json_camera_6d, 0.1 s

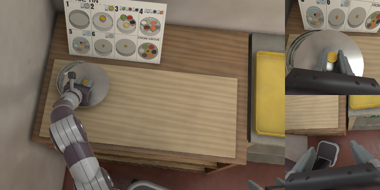R 410 297 1109, -20 -11 97, 98 -2 20, 94. L -235 -54 1373, 20 -45 87, 96 27 -8, 27. Base. Camera 1423, 1 -29 -96
{"right": {"position": [0.410, 0.297, 1.109], "rotation": [0.007, -0.994, -0.111, 0.980, -0.015, 0.198], "gripper": 0.094}, "left": {"position": [-0.235, -0.054, 1.373], "rotation": [0.203, -0.850, -0.486, 0.959, 0.273, -0.076], "gripper": 0.027}, "base": [0.000, 0.000, 0.000]}

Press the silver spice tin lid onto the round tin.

{"right": {"position": [0.410, 0.297, 1.109], "rotation": [0.007, -0.994, -0.111, 0.980, -0.015, 0.199], "gripper": 0.094}, "left": {"position": [-0.239, -0.057, 1.374], "rotation": [0.203, -0.849, -0.487, 0.959, 0.273, -0.076], "gripper": 0.017}, "base": [0.000, 0.000, 0.000]}
